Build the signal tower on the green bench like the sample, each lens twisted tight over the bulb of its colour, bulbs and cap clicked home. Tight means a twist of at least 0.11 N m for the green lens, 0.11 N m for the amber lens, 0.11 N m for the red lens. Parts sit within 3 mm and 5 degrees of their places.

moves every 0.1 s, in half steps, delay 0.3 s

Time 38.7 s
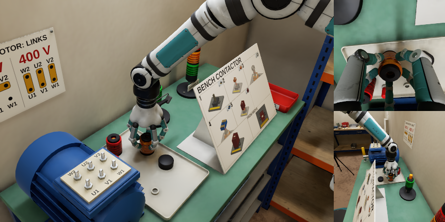C537 R493671434500600500487500401047t500469647i532490647m519526647r481525647l470490647e561538402

Rt500527486i466511480m479471480r520473479l531511479
Rt500537476i453515463m471460464r527461462l544515462
R503486501t500537475i453515463m471460463r527462462l544514462
R503472501500498500500t500536476r527462463l543514463
R504450513500494500500i454513463m472460463l543514464
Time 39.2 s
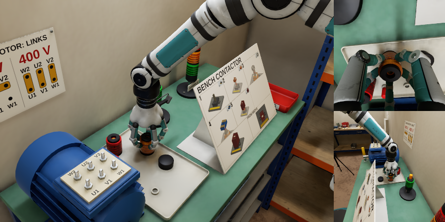C537 R493671434500600500487500401042t500471646i530491646m518525646r484523645l474492645e561538402

R506430531500488500500
R510418548500478500500m473460463
R510414564500472500500
R511410570500470500500
R511408570500468500500
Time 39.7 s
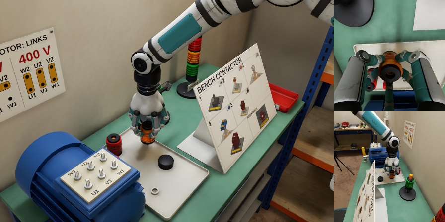C537 R494657440500600500497500400042t500472646i530492646m517525645r483522645l475492645e565530403

R510410568500468500500
R511412570500468500500
R511422579500468500500
R511434583500468500500i453512463r528463464
R509456580500470500500
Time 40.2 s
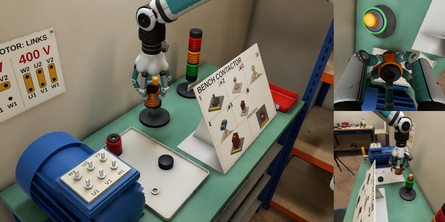C537 R497633459500600500527500404042t500472646i530492646m517525645r484522645l475492645e573523409

R507472570500472500500
R507490548500478500500
R505502529500484500500
R503504512
hold
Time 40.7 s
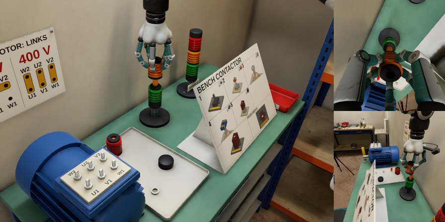C537 R498622478500600499551499414042t500471646i530491646m517525645r484523645l475492645e574530417

R503498501503500501500
hold
hold
R501508497
R501520497
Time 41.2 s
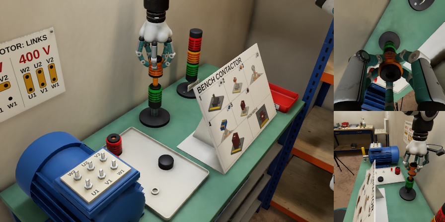C537 R498623480500600500554500416042t500471646i530491646m517525645r484523645l475492645e574532418

R501530497
R502534499
R502532499
R504524500i453511463m473460462r527463465l542514465
R504520500
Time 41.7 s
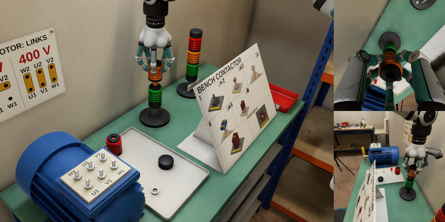C537 R498630480500600500554500416042t500471646i530491646m517525645r484523645l475492645e573535418

R504518500
R502514499
R502512499
hold
hold
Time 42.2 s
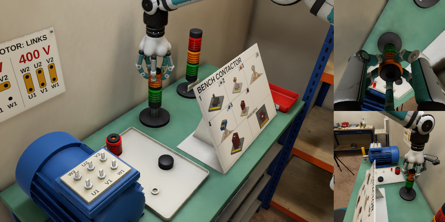C537 R498636479501600500554500416042t500472646i530490646m518525645r484523645l474492645e572537419

R501506502498528501500
R502508504498560501500t500536476i454514463
R502508504500584500500
R504508503500598500500
R504508503499604503500i454515463m472460462l542512466
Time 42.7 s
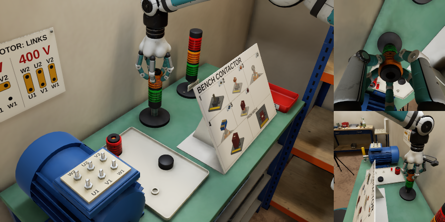C537 R498636479500600500535500406042t500472646i529489646m518525645r484523645l475493645e572538419

R504508503499606503500
R504508503500606500500
R504508503500606500500
R503508501501606502500
R504508500501606502500
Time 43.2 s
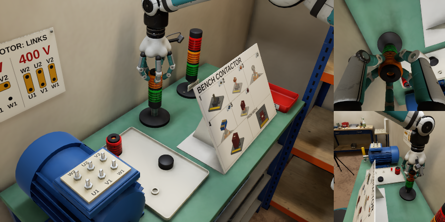C537 R498636480500600500445500417042t500472646i530490646m518525645r484523645l475492645e572539419

R504508500500606500500
R504508500500606500500
R504508500501608502500
R504508500501608502500
R504508498500598500500
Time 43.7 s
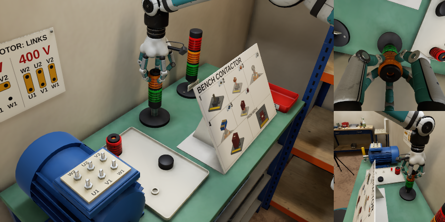C537 R499636480500600500400500500041t500472646i530491646m518525645r484523645l475492645e572538420

R502508499500582500500
R502508499502566499500
R502508499503554501500
R502508499501544502500
R502508499500536500500
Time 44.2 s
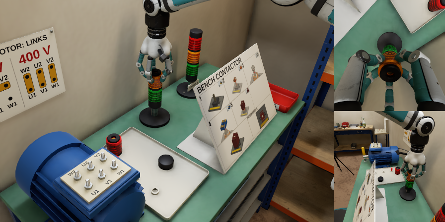C537 R499636480500600500432500573041t500471646i530491646m518524645r484523645l475492645e572538419

R500508500500530500500
R500508500502524499500t500536475r525463466l542512467
R503498501500496500500
Rm469462462r523462467l542509468
hold
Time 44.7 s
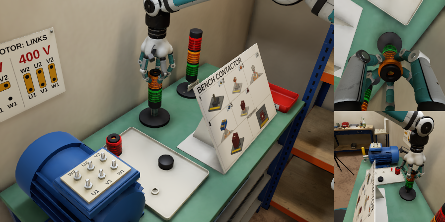C537 R499636480500600500457500590042t500471646i530489646m520523645r487524645l475494645e573537419

hold
hold
R503498501502510499500
R503498501504520498500
R503498501502524499500
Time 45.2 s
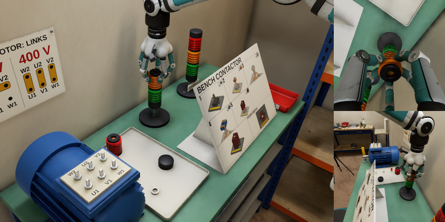C537 R499636480499600499451500587041t500471646i530490646m519524645r485523645l475492645e573537419

R503498501502522499500i454516463m468462461r523462467
R503498501502516499500
Ri454518462m467463461r521461467l542507468
R504498500500496500500
R504498500500496500500
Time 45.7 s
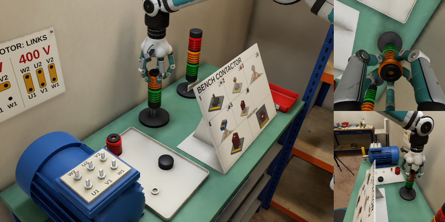C537 R499636480500600500465500594042t500471646i530488646m520523645r487524645l475494645e573537419

hold
hold
hold
R504496500500498500500t500522488i470510483m480475482r515476485l527506485
R504494500500492500500t500502499i496501499m498497499r502497499l503501499
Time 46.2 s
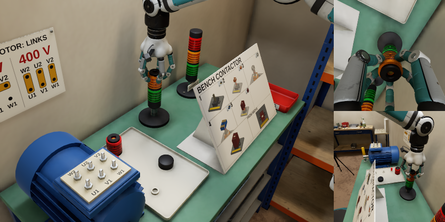C537 R499636480500600500462500593041t500471646i530490646m518524645r485523645l475492645e573536419

Rt500499500i500499500m501500500r501500500l500501500
Ri500499500r501501500l500501500
Rt500500499l500501499
Rt500500499i499500499m500499499r500500499l500500499
Rt500496499i502498499m502502499r498503499l496499499
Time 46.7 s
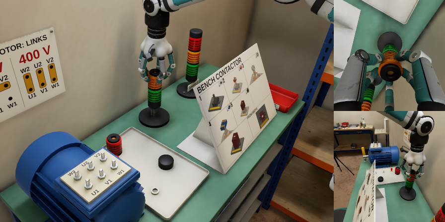C537 R499636480500600500459500591047t500469646i533490647m520527646r483525647l473491646e573536419

Rt500492500i506497499m504506500r494508499l490497500
Rt500492501i506497500m505507500r494507500
R502496499t500496501i504499501m502504501l493498501
R502486499i500500501m500501501
R502474499r499500501
R504460498500498500500i498501500m499499500
R504454498500496500500
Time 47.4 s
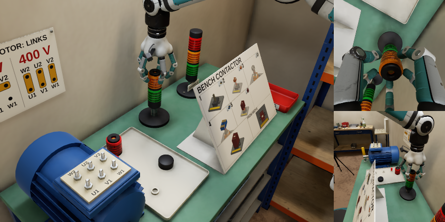C537 R499635480500600500459500591063t500461646i539487646m524533646r478531646l464488646e573536419

R497456488500490500500
R488468475500482500500
R476478449500474500500
R465490426500468500500t500501500i498500500m499499500r501499500l501500500
R459508413500466500500t500504500i495502500m497496500r503496500l505501500
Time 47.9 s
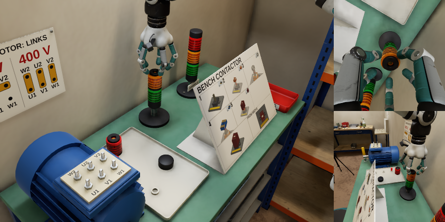C537 R498625478500600500454500589062t500461646i537488647m523532646r477531647l463488647e574530416

R460528411500464500500t500508500i492503500m495494500r505493500l508502500
R464548415500464500500t500510500i490503500m494492500r507491500l510503500
R468560420500466500500t500511500i489503500m493491500r507491500l511504500
R472566423498466501500t500503499i494502498m497495498r504495498l506502498
R474566422498464501500t500515493i478507489m487482490r513482489l521507489
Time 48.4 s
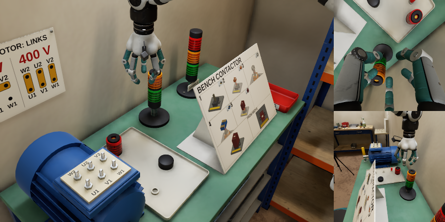C537 R487628457500600501429500571051t500466646i532490647m520528647r480527647l468489647e568528407

R474564422500464500500t500501500i498501500m499499500r501498500l501501500
R470558419501464502500t500501500i499501500m499499500r501499500l501500500
R469554417500464500500t500510495i486505492m491488492r509488492l514505492
R468550420498466501500t500498502i504499503m502502503r497504503l497499503
R472542432498466501500t500504498i493502497m496494497r504494497l506502497
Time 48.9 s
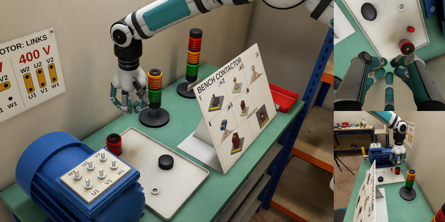C537 R479646436501600501410500543022t500479644i516495643m511515643r490514643l483495643e561535398

R479534446501468502500t500512494i484505489m490486489r510486489l516505490
R489526463501476502500t500496502i508497503m504506503r495506503l493498503
R495518480498486501500t500492505
R499510494498492501500
R502502499t500496502r496506503l493498503
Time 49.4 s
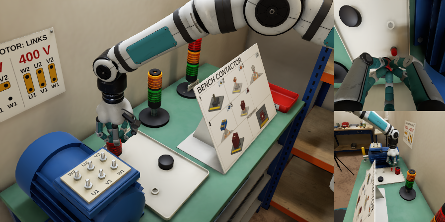C537 R471659417500600501401500513006t500487641i508497639m506508640r495507640l492496639e555544391

hold
hold
hold
hold
hold
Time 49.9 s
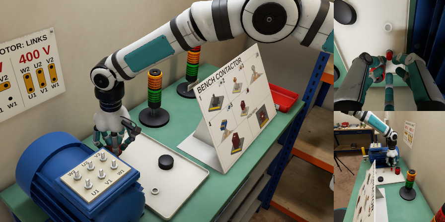C537 R470661415500600500400500508031t500476647i522492646m513519646r486519647l478493646e555545390

hold
R503496501
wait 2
R504498500
R504502500
R504512500
R504524500
R504536500
R502540499
R502538499
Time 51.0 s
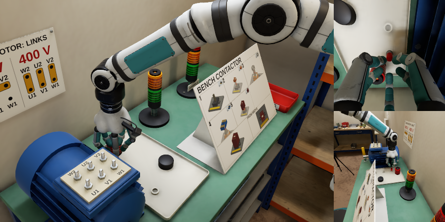C537 R471664415500600500400500508031t500476647i522492646m513519646r486519647l478493646e554547391

R503532501t500503500i498501500m499498500r502498500l502501500
R504522500t500505500i496502500m498497500r503496500l504501500
R504510500t500505500
R502502499t500505500i496501500m498497500r503496500l504501500
Rt500505500i496501500m498497500r503496500l504501500
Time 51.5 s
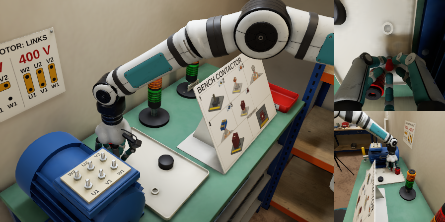C537 R471673415500600500400500508027t500479647i521493646m513518646r487518647l479493646e553555391

Rt500505500i496501500m498497500r503496500l504502500
Rt500505500i496501500m497496500r503496500l504502500
Rt500500499i496502500r500499500l505502500
Rt500499499i499500500m501500500l505501500
Rt500508496i492503495m495493495r507491494l508502495
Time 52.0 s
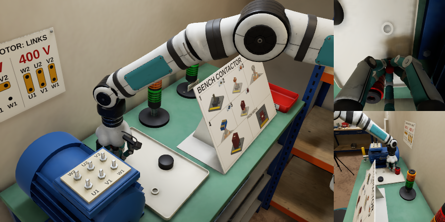C537 R470674415500600500400500508016t500485647i516495647m510514647r491513648l485495647e553555391

Rt500523487i473509480m483477480r518475479l526508480
R503492501t500533476i460513462m475466462r526464460l539513461
R503478501t500535471i457514455m473463455r527462453l542513455
R504456505l541513456
R508434512500498500500i458514456l540513457
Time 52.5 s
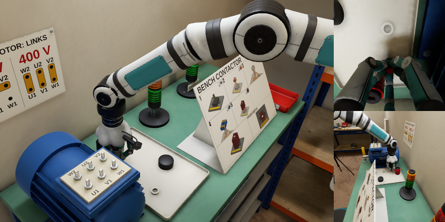C537 R471674415500600500400500508012t500487646i514495646m509513646r492512647l488496645e553555391

R515418526500494500500t500533472
R525414548500490500500r527462453
R532416567500488500500
R537422578500488500500
R540428583499488498500
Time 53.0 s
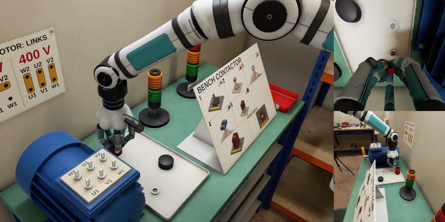C537 R473657421500600500400500504012t500488645i513496645m509513646r492512646l488497645e557541393

R541432585499488498500
R538432584500488500500
R540430583500490500500
R541432585502490499500l540513459
R541434587502488499500
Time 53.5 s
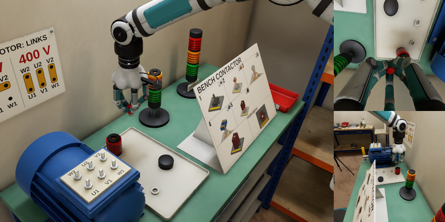C537 R483637444500600500400500492012t500488645i513496645m509513646r492512646l488497645e565529402

R539438586500488500500
R539442586500488500500
R538454579500488500500
R534466570500488500500
R526480554500490500500
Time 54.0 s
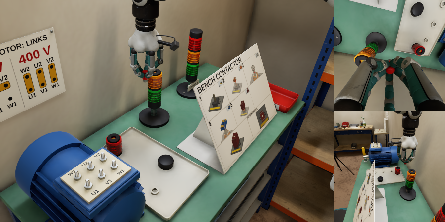C537 R493620467500600500402500482012t500488645i513496645m509513646r492512646l488497645e573525411

R518494533502494499500
R510502515502496499500t500533471i459515457r527462452l539513459
hold
R504500500
hold
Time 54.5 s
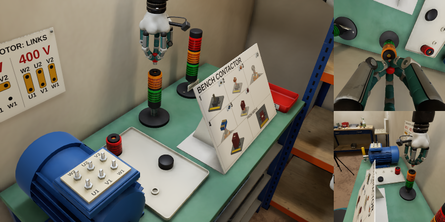C537 R498616480500600500403500474012t500488645i514496645m509513646r492512646l488497645e575528417

hold
R502504499
R502512499
R502520499m474462455l539513461
R503522501
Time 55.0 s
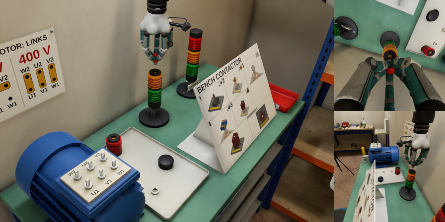C537 R498617480500600500403500474012t500488645i514496645m509513646r492512646l488497645e575528417

R503520501
R503516501
R504514498
R504514498
R502520499
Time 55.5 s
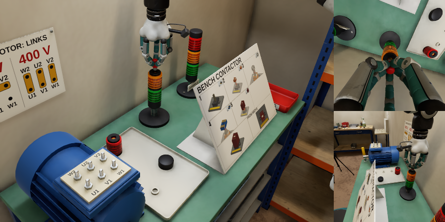C537 R498623480500600500403500474012t500488645i514496645m509513646r492512646l488497645e574531418

R503526501
R504532500
R504540500t500533473i458513457m474463457r527462454l540512457
R504540498
R504540498
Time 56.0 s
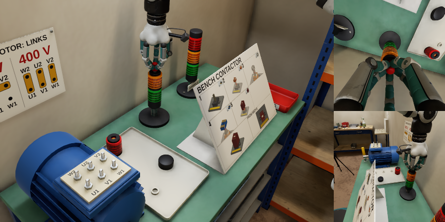C537 R498625480499600501404499474012t500489645i514496645m509513646r492512646l489497645e574532418

hold
hold
R504518498
R504500498t500526481i465511470m478469470r522468468l533510470
R504496500t500510495i486504492m491488492r509487492l513504492
R504496500t500500499i499500500m500499500r501500500l501500500
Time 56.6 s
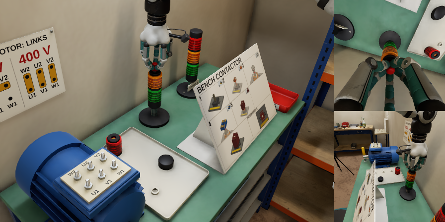C537 R498625480499600501404499474012t500488645i513496645m509513646r492512646l489497645e574533418

Ri500500499m500501500r500501500l500500499
Rt500500499i500500499l500500499
Rt500500499m500500499r500500499l500500499
Rt500498499i501500499m501502499r499502499l498500499
Rt500493500i506498500m504505500r495506499l493498500
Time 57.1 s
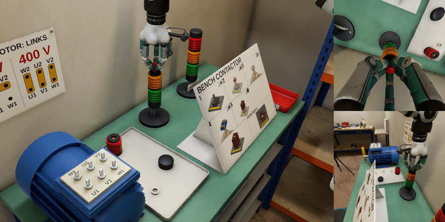C537 R498625480500600500403500474016t500486646i516495646m510515647r491514647l486496646e574532418

R502496499t500491500i508498500m505506500r494507499l491497500
Rt500493501m504504501r496505500l493498501
Rt500497501i502499501m501501500r498502500
R504492500t500496501i503499501m501502500r498502501l496498501
R504480500t500493501i505498501m503504500r496505501l493497501
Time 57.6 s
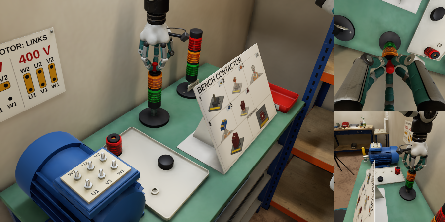C537 R498625480500600500403500474031t500477646i522493646m514520646r486519646l479493645e574531418

R502470499t500490500i509497500m505507500r495507500l490497500
R501466497t500489500i511496500m507509500r493509500l489497500
R496470487500496500500t500491500i510497500m506508500r494508500l490497500
R483476468500492500500t500494500
R467490449500490500500
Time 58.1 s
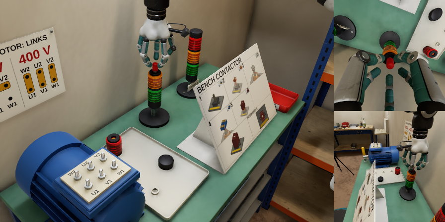C537 R498619480500600500403500474048t500467647i530490646m519526646r481526646l470490646e575529417

R453508429500488500500
R451528421500488500500
R451546421500488500500
R457562428498486501500
R462572434498486501500
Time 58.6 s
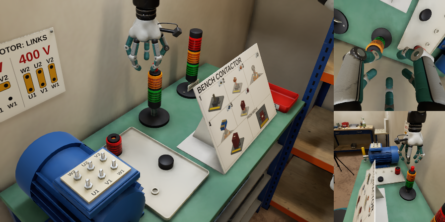C537 R488619465500600501406500465061t500461647i537488647m523531646r477531647l463488646e570528410

R464574438500488500500
R463574436501488502500
R462572434499486503500
R462568434498486501500
R465558441500488500500
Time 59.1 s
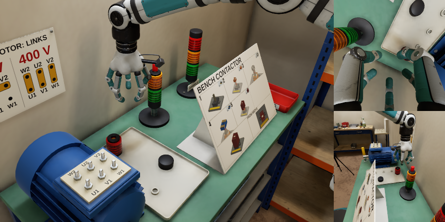C537 R476639446500600501411501454061t500461647i537488647m523531646r477531647l463488646e562539404

R472550451501488502500
R482538467501490502500
R491526480
R498514492498496501500
R501506497
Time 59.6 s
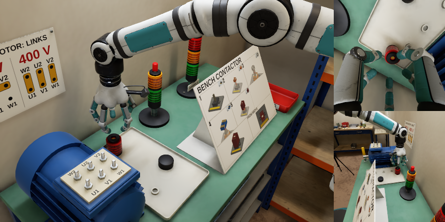C537 R467655432500600501417501444061t500461647i537488647m523531646r477531647l463488646e556553397

hold
hold
R504496500
R504502500
R505512502
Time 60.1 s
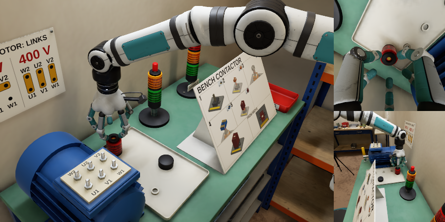C537 R466657431500600500418500442061t500461647i537488647m523531646r477531647l463488646e555556397

R505526502
R505538502
R504542500
R504538500
R503528501t500503500i496501500m498498500r502497500l503501500
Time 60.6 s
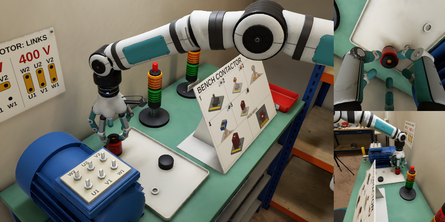C537 R467663431500600500418500442061t500461647i537488647m523531646r477531647l463488646e555560398

R504520500t500505500i495501500m497496500r503496500l504501500
R504510500t500505500r503496500l504501500
Rt500505500i495502500m498496500r503496500l504501500
R502498499t500505500i495502500m498496500r503496500l504501500
Rt500505500i495502500m497496500r503496500l504501500
